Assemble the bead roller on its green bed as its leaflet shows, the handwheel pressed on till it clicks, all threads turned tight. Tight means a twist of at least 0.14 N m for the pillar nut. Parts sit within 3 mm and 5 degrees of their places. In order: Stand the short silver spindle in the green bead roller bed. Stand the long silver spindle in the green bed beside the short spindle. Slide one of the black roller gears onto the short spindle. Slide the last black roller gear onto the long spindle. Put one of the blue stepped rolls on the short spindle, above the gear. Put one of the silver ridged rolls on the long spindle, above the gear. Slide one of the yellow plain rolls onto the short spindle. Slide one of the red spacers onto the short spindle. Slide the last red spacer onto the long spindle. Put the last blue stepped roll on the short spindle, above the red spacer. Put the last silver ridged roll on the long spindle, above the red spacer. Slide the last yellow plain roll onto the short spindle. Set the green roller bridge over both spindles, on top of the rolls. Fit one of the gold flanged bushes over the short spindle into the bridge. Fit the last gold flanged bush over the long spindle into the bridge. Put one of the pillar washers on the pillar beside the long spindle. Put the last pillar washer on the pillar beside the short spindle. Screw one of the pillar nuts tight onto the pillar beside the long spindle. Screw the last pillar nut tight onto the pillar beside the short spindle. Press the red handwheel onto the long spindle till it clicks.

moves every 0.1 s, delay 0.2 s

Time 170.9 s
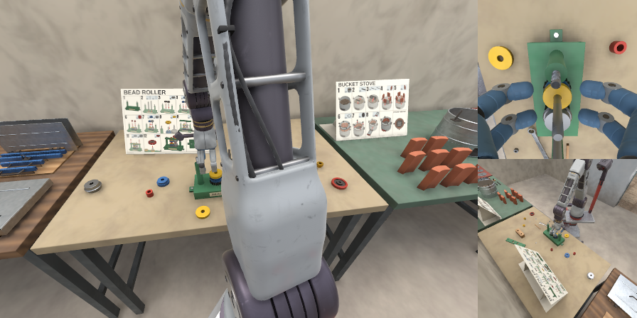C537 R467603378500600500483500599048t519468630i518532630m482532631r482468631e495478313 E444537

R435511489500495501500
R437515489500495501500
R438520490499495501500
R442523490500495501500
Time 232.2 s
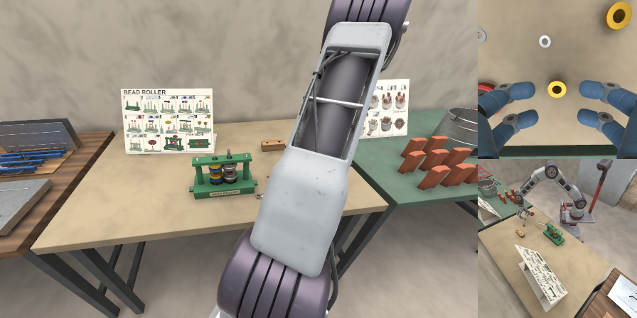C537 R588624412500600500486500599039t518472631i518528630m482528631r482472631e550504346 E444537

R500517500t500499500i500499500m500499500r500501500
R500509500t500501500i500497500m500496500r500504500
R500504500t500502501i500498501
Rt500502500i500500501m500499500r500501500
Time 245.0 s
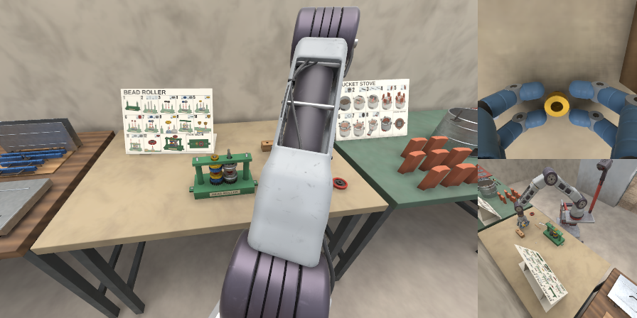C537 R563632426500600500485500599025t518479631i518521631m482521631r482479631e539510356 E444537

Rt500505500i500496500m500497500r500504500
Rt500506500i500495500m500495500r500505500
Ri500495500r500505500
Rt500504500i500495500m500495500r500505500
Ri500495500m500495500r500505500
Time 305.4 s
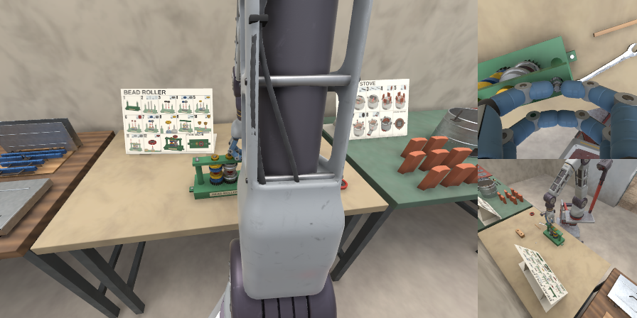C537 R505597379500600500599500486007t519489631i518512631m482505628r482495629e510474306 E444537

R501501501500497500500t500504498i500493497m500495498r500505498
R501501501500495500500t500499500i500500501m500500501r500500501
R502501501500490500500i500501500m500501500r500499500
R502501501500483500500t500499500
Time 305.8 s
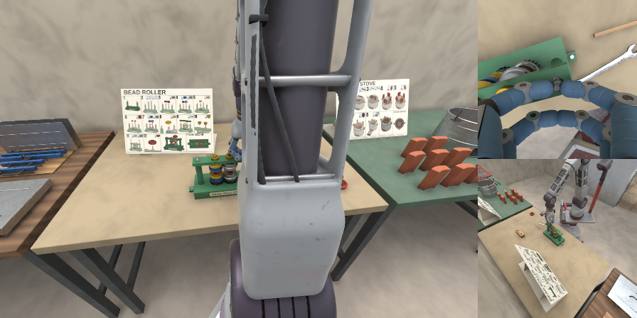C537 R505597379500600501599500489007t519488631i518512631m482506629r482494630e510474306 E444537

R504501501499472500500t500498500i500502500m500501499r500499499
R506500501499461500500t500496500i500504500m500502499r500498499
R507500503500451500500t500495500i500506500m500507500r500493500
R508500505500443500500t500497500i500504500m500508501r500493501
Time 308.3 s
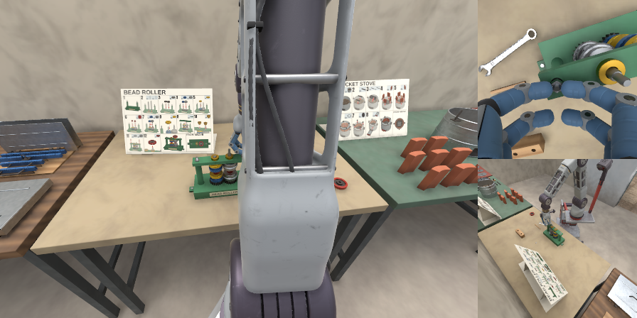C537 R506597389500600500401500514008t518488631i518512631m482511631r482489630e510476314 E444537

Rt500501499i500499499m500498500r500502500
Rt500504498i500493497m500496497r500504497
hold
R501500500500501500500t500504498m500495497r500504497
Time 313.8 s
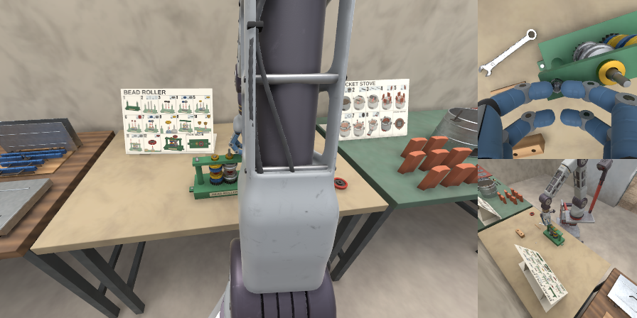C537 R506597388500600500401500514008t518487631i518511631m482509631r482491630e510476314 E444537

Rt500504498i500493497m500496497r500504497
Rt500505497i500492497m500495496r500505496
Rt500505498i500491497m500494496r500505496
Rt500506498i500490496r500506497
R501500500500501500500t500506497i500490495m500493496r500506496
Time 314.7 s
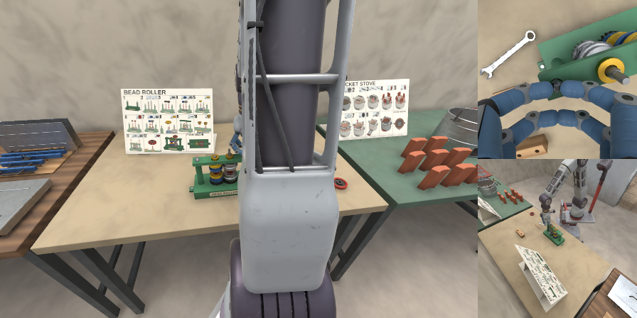C537 R507597388500600500403500524007t518488631i518511631m482506630r482494629e510476314 E444537

R507501495501552500500
R507501494501558500500t500509494i500484491m500489493r500511493
R505501492500561500500
R503501491500561500500t501510494i500483490m500487492r500513492
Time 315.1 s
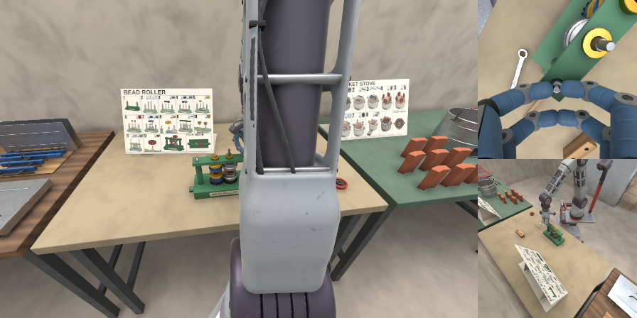C537 R509597387500600501442499581007t518488631i518511631m482506630r482494629e511476312 E444537

R501501491500561500500t501511493i500482489m500487491r500513491
R499501491500561500500i500481488m500486490r500514491
R497501491500562500500
R495501492500562500500t499512492i500480487m500485490r500515490
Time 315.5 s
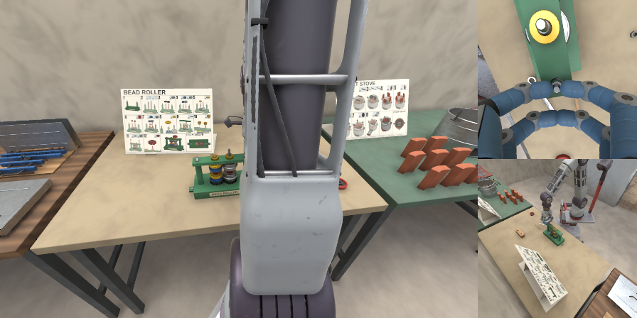C537 R510597383500600500526500597007t519488631i518511631m482505629r482495629e511475309 E444537

R493501493500561500500
R491501495501561500500t500513491i500479485m500484488r500516489
R491501497501561500500
R491501499500557500500t501514491i500477484m500482487r500517488
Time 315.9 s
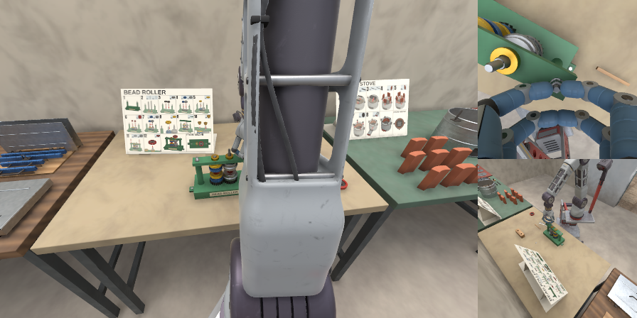C537 R508597380500600500592500540007t518488631i518511631m482505629r482495629e510474307 E444537

R494501500500537500500
Rt499515490i500476483m500481486r500518487
Rt499515489i500475482m500480485r500519486
R500501501500500500500
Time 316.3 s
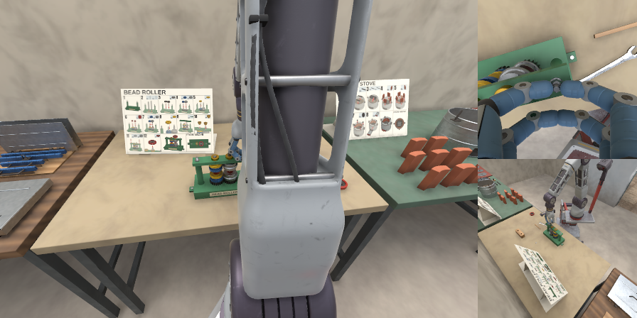C537 R505597379500600501599500486007t519488631i518511631m482505629r482495629e510474306 E444537

Rt500516488i500474480m500479484r500520484
R500501500
Rt501513492i500479486m500483489r500516489
R500501500499498500500t501505498i500492496m500494497r500506497
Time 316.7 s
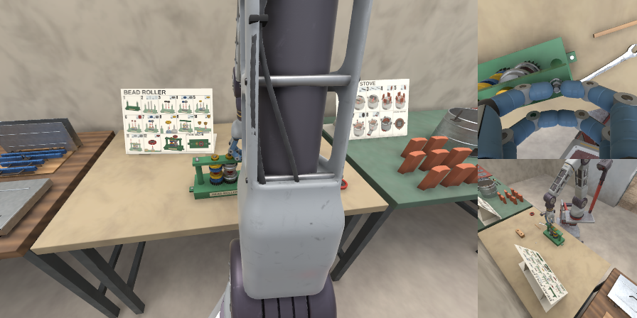C537 R505597379500600501599500486007t518488631i518511631m482505629r482495629e510474306 E444537

R500501500499495500500t500499500i500500501m500500501r500501500
R501501500500490500500i500501500m500501500r500499500
R502501500500483500500t500498500
R504501501500472500500t500498500i500502500m500500499r500499499
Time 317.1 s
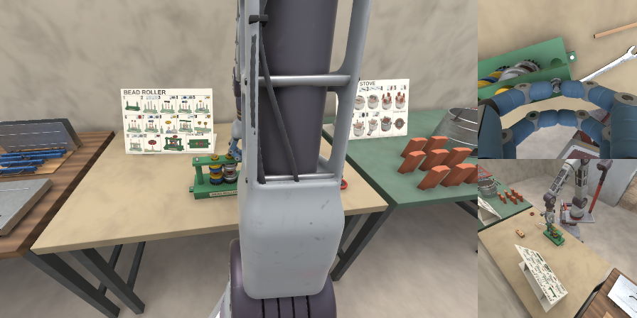C537 R505597379500600500600500493007t518488631i518512631m482506631r482493630e510474306 E444537

R506501502499461500500t500496500i500504500m500502499r500498499
R507500503499450500500t500495500i500506500m500507500r500493500
R508500505500443500500t500498500m500508501r500493501
R507500506500440500500i500501499m500507501r500494501
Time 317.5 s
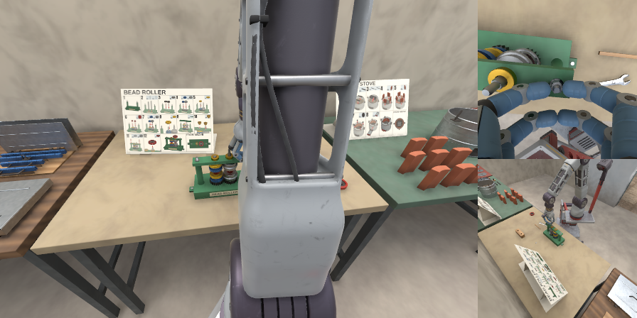C537 R508598380500600500589500545015t518484631i518515631m482509629r482491629e510474307 E444537

R506500507500439500500r500496501
R503500508500438500500
R502500509500438499500
R499500510500439499500
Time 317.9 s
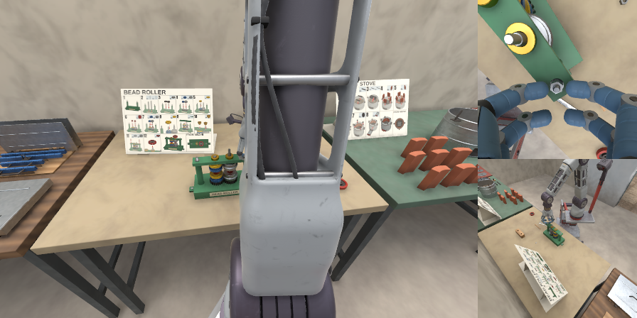C537 R510597383500600501523500597017t518483631i518517631m482515631r482485630e511475309 E444537

R497500509499439500500
R495500508499439500500
R494500507500438500500
R493500506500438500500
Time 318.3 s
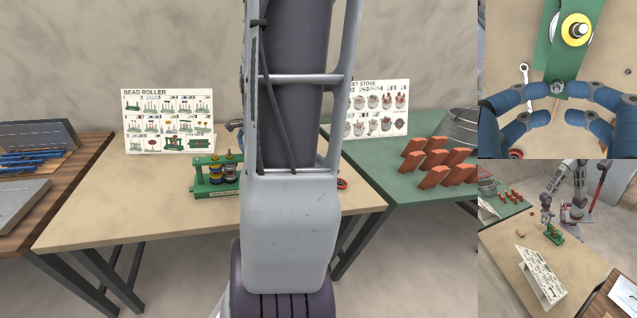C537 R509598387500600500439500579017t518484631i518517631m482516631r482484630e511476312 E444537

R492500504500443500500
R495500502500464500500
R498500500500486500500
R500500500
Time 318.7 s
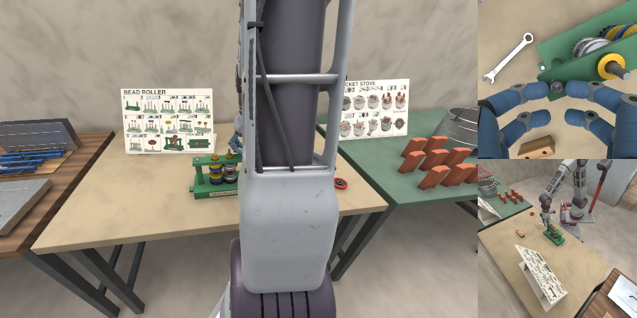C537 R506597388500600500401500516017t518484631i518517631m482516631r482484630e510476314 E444537

hold
Rt500503500i500498500m500498500r500501500
Rt500506500i500495500m500495500r500505500
hold
Rt500504500i500495500m500495500r500505500
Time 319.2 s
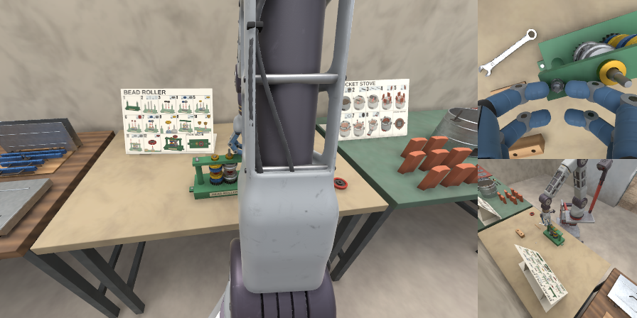C537 R506597388500600500401500514013t518486631i518515631m482514631r482485630e510476314 E444537

Rt500499499i500495500m500495500r500505500
Ri500499500m500495500r500505500
Ri500500499m500495500r500505500
Ri500499499m500498500r500502500
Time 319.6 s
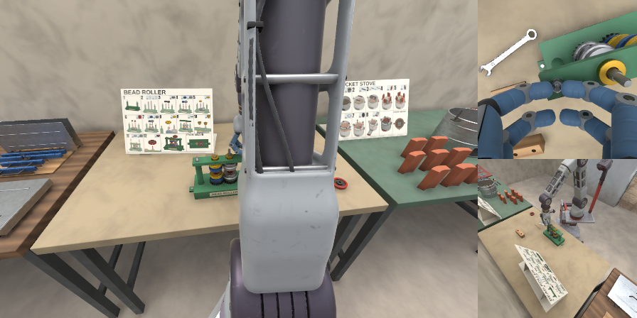C537 R506597388500600500401500514008t518488630i518512631m482508631r482491631e510476314 E444537

Rt500504499i500493497m500496497r500504497
Ri500493497
Rt500504499i500492497m500495497r500505497
Rt500504498i500491496m500495497r500505497
R500501500500501500500t500505498m500494497r500506497
R501501500500507500500t501505497i500490495m500493496
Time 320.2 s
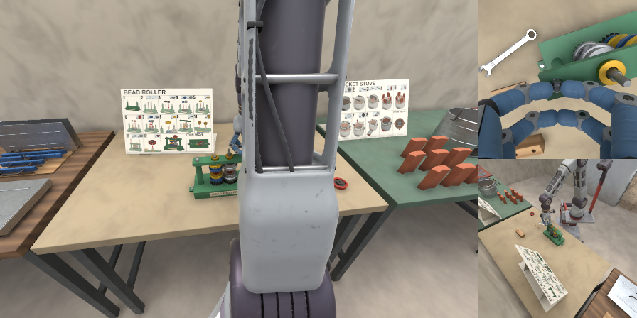C537 R506597388500600500401500514007t518488630i518512631m482506630r482494630e510476314 E444537

R503501499500516500500t501506497i500489494r500507496
R505501498500529500500t500507496i500488493m500492495r500508495
R506501497500541500500
R506501495501551500500t500508495i500486492m500490494r500510494
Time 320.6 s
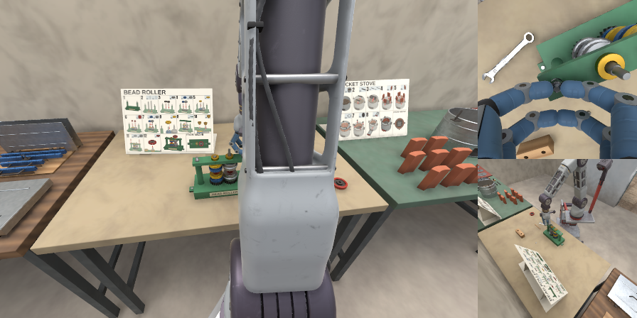C537 R507597388500600500407500536007t519488631i518512631m482506630r482494629e510476314 E444537

R506501494501557500500
R505501492500559500500t500509494i500485491m500489493r500511493
R503501491500560500500
R501501491500560500500t500510494i500484490m500487492r500512492
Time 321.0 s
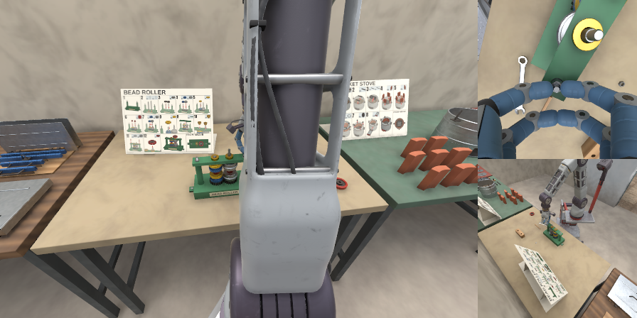C537 R510597386500600500459500591007t519488631i518511631m482506630r482494629e511476312 E444537

R499501491500559500500
R497501491501559500500t500511493i500482489m500486491r500513491
R496501492501556500500
R497501496500536500500t500512493i500481488m500485490r500515491
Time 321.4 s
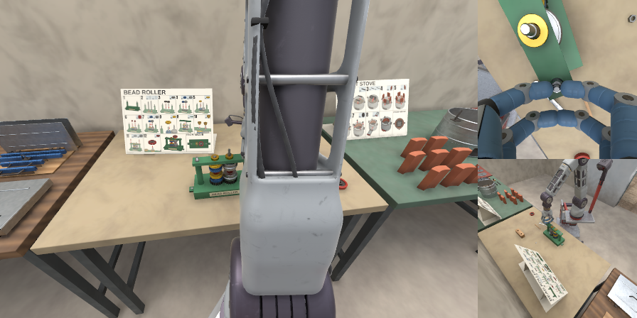C537 R510597382500600500543500590007t518488631i518512631m482505629r482494629e511475308 E444537

Rt500512492i500480487m500485489r500515490
R499501500500502500500t500513491i500479486m500484488r500516489
hold
Rt500514490i500478485m500483487r500517488
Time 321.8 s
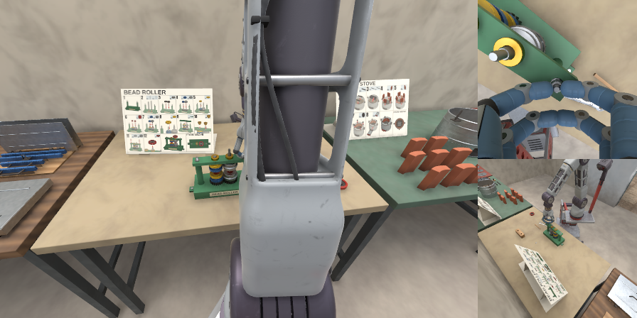C537 R509597381500600501569500572007t518488631i518512631m482505629r482494629e511474308 E444537

Rt500511493i500482489m500486491r500514491
R500501500500497500500t500504498i500493497m500495497r500505497
R501501501500495500500t500499500i500500501m500500501r500500501
R501501501499490499500i500501500m500501500r500499500
R502501502499483499500t500499500
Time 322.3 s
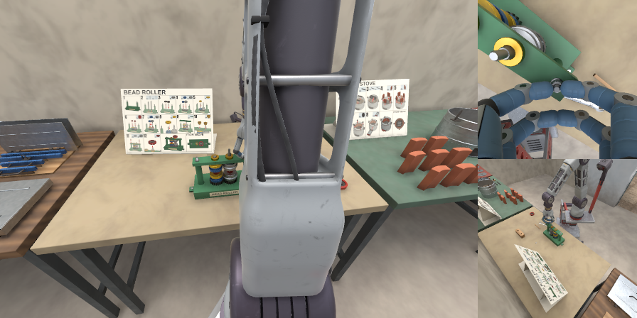C537 R509597381500600501567500574007t518488631i518511631m482506630r482494629e511474307 E444537

R502501504500472500500t500498500i500502500m500501499r500499499
R503500505500462500500t500496500i500504500m500502499r500498499
R502500507500453500500t500494500i500506500m500507500r500493500
R501500509500447500500t500497500m500508501r500493501
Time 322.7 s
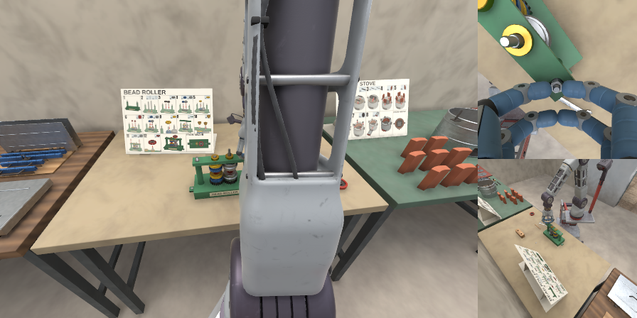C537 R510598382500600500535500594011t518486631i518513631m482507630r482492629e511475309 E444537

R499500509500444500500t501500500i500502500m500507501r500494501
R498500508499444499500t500502500i500499500
R496500508500444499500r500498501
R495500507500444500500
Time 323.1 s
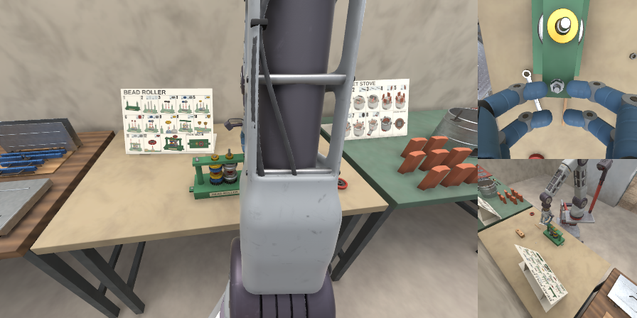C537 R510598386500600500459500591018t519483631i518517631m482515630r482485630e511476312 E444537

R494500505500444500500
R493500504499448500500
R495500503500467500500
R498500501500487500500
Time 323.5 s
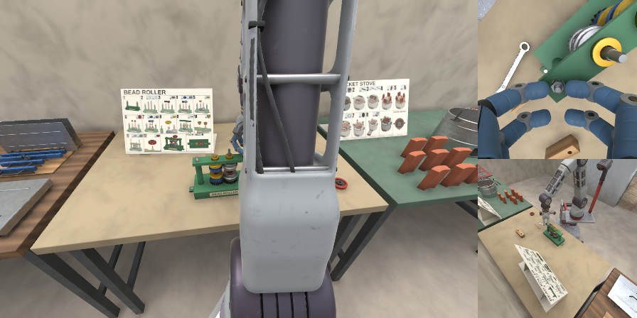C537 R507598388500600500406500534016t518484631i518516631m482516630r482484631e510476314 E444537

hold
hold
Rt500502500i500498500m500499500r500502500
Rt500505500i500495500m500495500r500505500
Ri500495500
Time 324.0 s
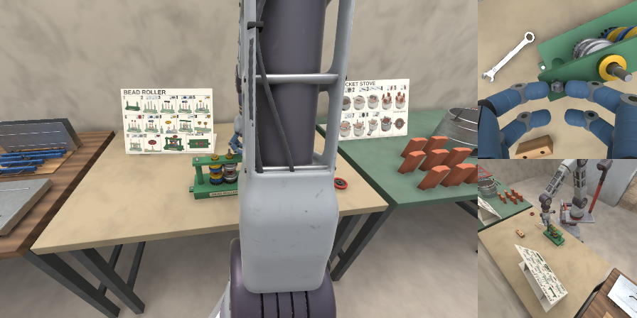C537 R507598388500600500403500523015t518485631i518516631m482516630r482484631e510476314 E444537

Rt500504500i500495500m500495500r500505500
Rt500501500i500499499m500495500r500505500
Rt500498500m500495500r500505500
Rm500495500r500505500
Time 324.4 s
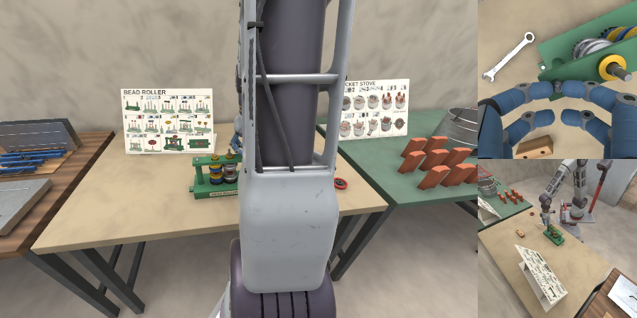C537 R507598388500600500403500523008t518488631i518513632m482510630r482490631e510476314 E444537

Rt500500499i500498499m500500499r500501499
R500500500500501500500t500504498i500494497m500496497r500504497
R501500500500505500500
R502500500500509500500t500504498i500494497r500504497
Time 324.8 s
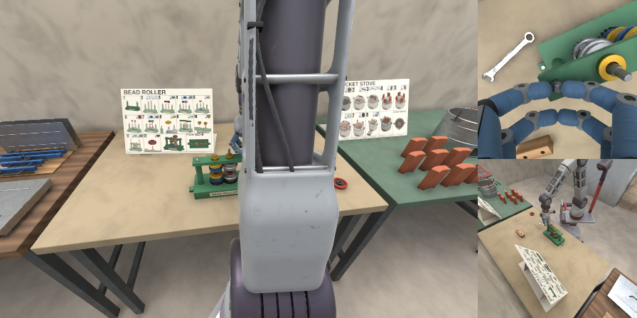C537 R507598388500600500403500524008t518488630i518512630m482507630r482493630e510476314 E444537

R502500500500512500500i500493497m500495498r500505498
R502500499500513500500t500505498i500492496m500495497r500505497
R503500499500515500500i500491496m500494497r500506497
R503500499500517500500t500506497i500490495m500493496r500507496
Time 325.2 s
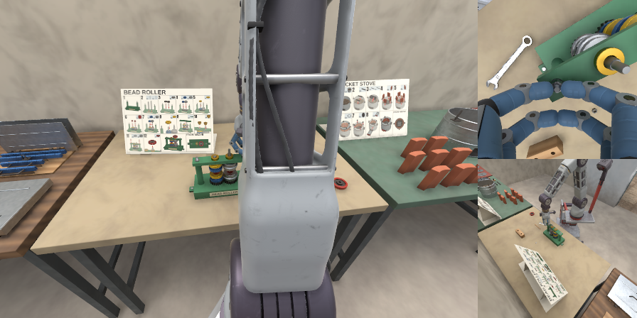C537 R508598388500600500408500539007t518488630i518512631m482506629r482494629e510476314 E444537

R503500499500517500500t500507496i500489494r500508495
R503500499501518500500i500488493m500492495r500509495
R502500498501519500500
R502500498500519500500t500508495i500486492m500490494r500510494
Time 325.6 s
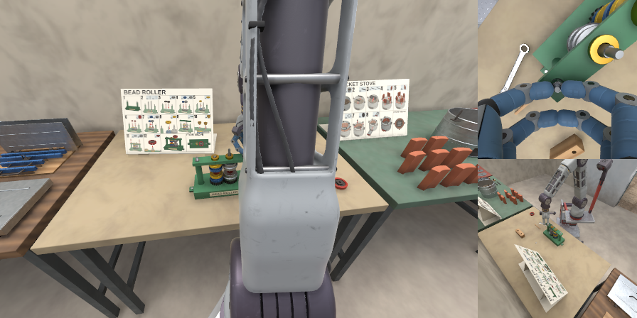C537 R509597387500600500420500561007t518489630i518512631m482506629r482494629e511476313 E444537

R502501498500519500500
R502501498500520500500t500509494i500485491m500488493r500512493
R502500498500521500500
R502500497500521500500t500510494i500483490m500487492r500513492
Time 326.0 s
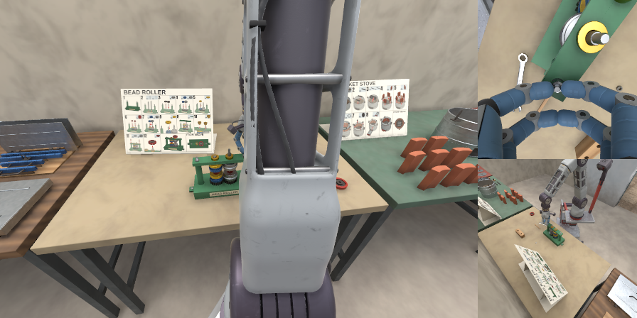C537 R509597387500600500441500581007t518489630i518512631m482506629r482494629e511476312 E444537

R502501497500521500500
R502501497500522500500t500511493i500482489m500486491r500514491
R501501497500522500500t500512492i500481488m500486490r500515490
R501501497500523500500
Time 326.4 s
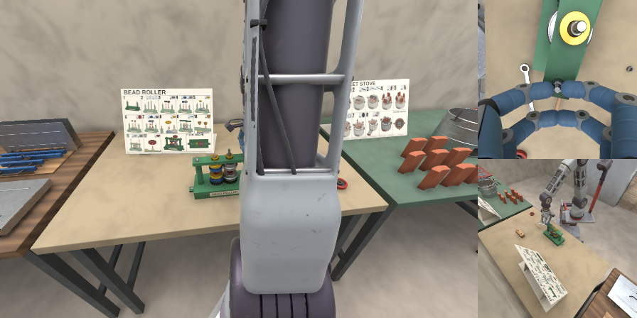C537 R510597385500600500469500595007t518489631i518512631m482505629r482495629e511476311 E444537

R501501497500523500500t500513492i500480487m500484490r500516489
R501501497501523500500t501513491i500479486m500484489r500517488
R500501497501524500500t501514490i500478485m500483488
R500501496500524500500r500518487
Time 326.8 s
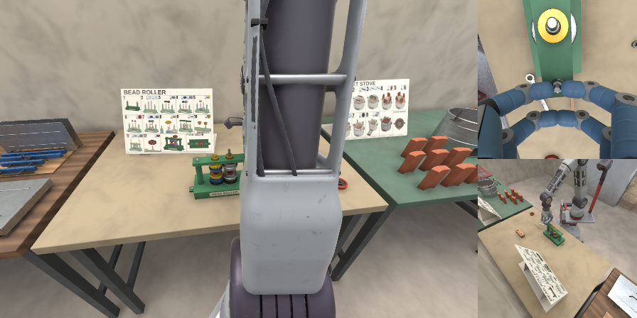C537 R510597384500600500501500600007t518489631i518512631m482505629r482495629e511475310 E444537

R499500496500524500500t500515490i500477484m500482487r500519486
R498500497500525500500
R498501497500526500500t499516489i500476483m500480486r500520485
R498501497500524500500t499517488i500475482m500480485r500520484
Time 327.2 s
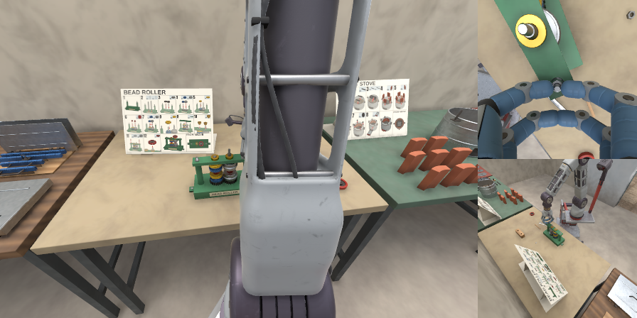C537 R510597382500600501535500594007t519489631i518512631m482505629r482495629e511475309 E444537

R499501498500515500500
hold
Rt501517487i500474480r500521484
hold
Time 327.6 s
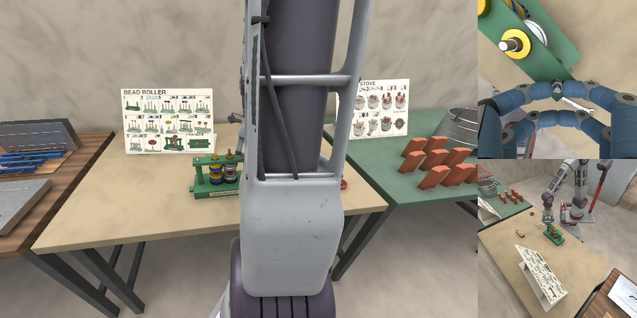C537 R509597381500600501555500584008t518488631i518513632m482505629r482495629e511474308 E444537

Rt500513491i500479486m500484489r500516489
Rt500505497i500492496m500494497r500506497
Rt499500500i500500501m500499500r500501500
Rt500499500i500501500m500501500r500499500
hold
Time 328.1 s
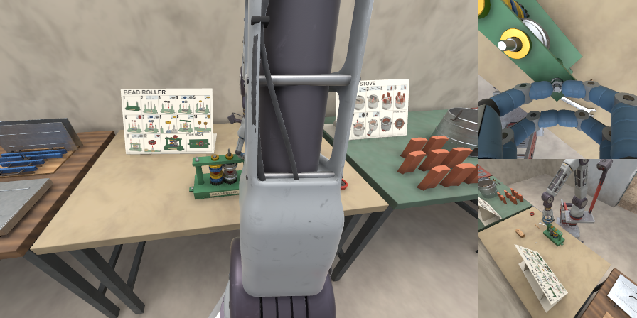C537 R510597381500600501555500583008t518488631i518512632m482507630r482494630e511474308 E444537

Rt500498500i500502500m500501499r500499499
Rt500496500i500504500m500502499r500498499
Rt500493500i500507500m500508500r500492500
Rt500492499i500508499m500512501r500488501
Rt500496499i500505499
Ri500501499
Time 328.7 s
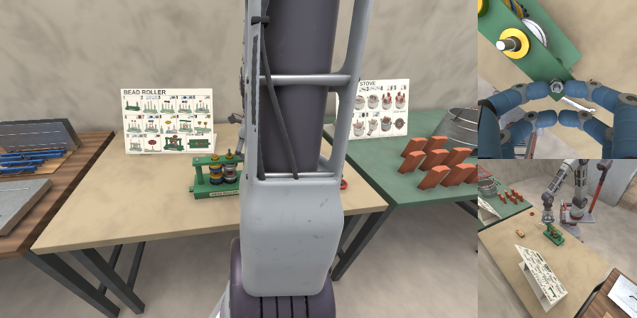C537 R510598381500600500555500583019t518482631i518517632m482511629r482489629e511475308 E444537

Rt500501500
hold
Rr500499500
R500499500
R500494500
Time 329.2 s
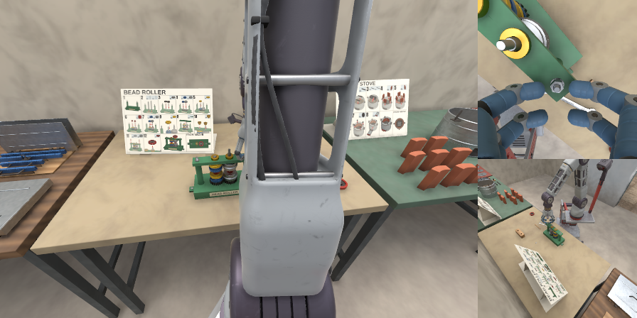C537 R510598381500600500555500583024t518480631i518520631m482520630r482481631e511475308 E444537

R500487501500499500500
R498480505500493500500
R496477510500484500500
R494485516500473500500
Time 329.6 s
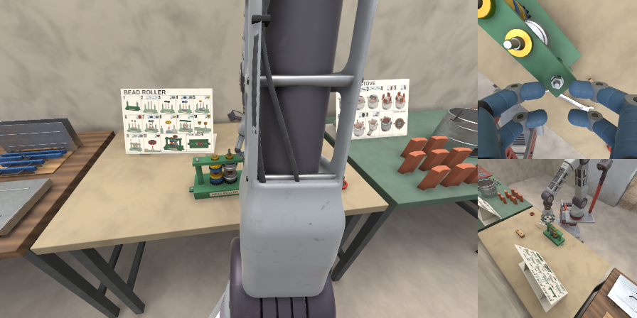C537 R509593382500600501552500586024t518480631i518520631m482520630r482480631e511474306 E444537

R492496522500464500500
R491506525499460499500
R491510525500459499500
R491514525500459500500
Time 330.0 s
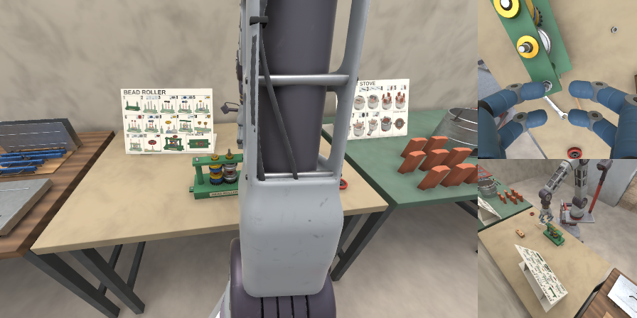C537 R506590390500600500507500600024t518480631i518520631m482520630r482480631e510475311 E444537

R491515525500459500500
R491517525500459500500
R491518524500459500500
R491519524500458500500
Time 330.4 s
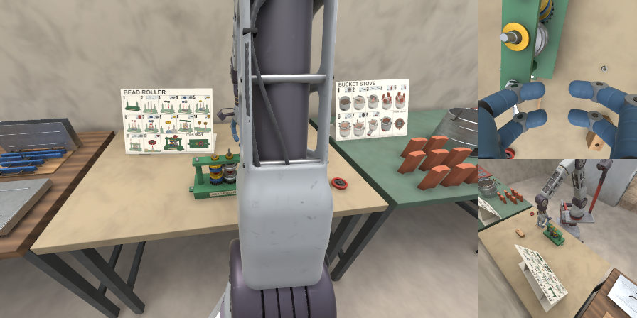C537 R502596401500600500449500586024t518480631i518520631m482520630r482480631e508480323 E444537

R491520525500458500500
R491521525500459500500
R491521525500459500500
R491521525500459500500
